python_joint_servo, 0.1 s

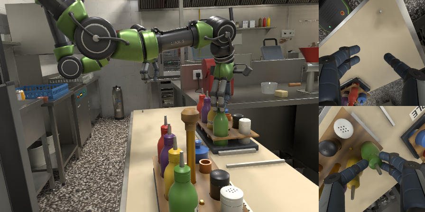R joints -7 34 65 19 -77 137, 681 -135 1058, -13 -15 -98, -65 -74 20, 20, tips 0 -15 141, 12 22 147, -12 23 147. L joints 12 2 117 -22 -85 -149, 491 347 1107, 0 0 -100, 68 74 0, 47, tips 0 33 146, 12 -31 147, -12 -31 146. Torso joints 827. Base. Camera 415 -814 1238, 9 97 -23, 99 -11 -5
right.servo_j([-0.116, 0.590, 1.129, 0.332, -1.344, 2.390])
right.gripper.move(0.020)
right.move_thumb(0.000, -0.015, 0.141)
right.move_index(0.012, 0.022, 0.147)
right.move_middle(-0.012, 0.023, 0.147)
left.servo_j([0.201, 0.034, 2.050, -0.387, -1.490, -2.604])
left.gripper.move(0.047)
left.move_thumb(0.000, 0.033, 0.146)
left.move_index(0.012, -0.031, 0.147)
left.move_middle(-0.012, -0.031, 0.146)
torso.move(0.827)
base.move(0.000, 0.000, 0.000)

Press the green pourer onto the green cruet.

right.servo_j([-0.116, 0.589, 1.130, 0.332, -1.344, 2.390])
right.gripper.move(0.023)
right.move_thumb(0.000, -0.016, 0.141)
right.move_index(0.012, 0.023, 0.147)
right.move_middle(-0.012, 0.024, 0.146)
left.servo_j([0.202, 0.033, 2.052, -0.387, -1.490, -2.604])
left.move_thumb(0.000, 0.032, 0.145)
